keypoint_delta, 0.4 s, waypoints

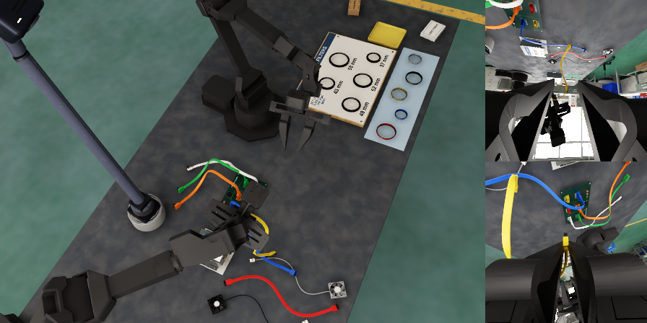R -71 1016 489, 14 77 63, -82 -27 50, 5. L 50 998 662, -27 62 -74, 94 0 -35, 29. Camera 1234, -6 85 53, 100 7 0

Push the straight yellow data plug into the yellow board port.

R444620567522510471528524463 L502510508495490494503490490
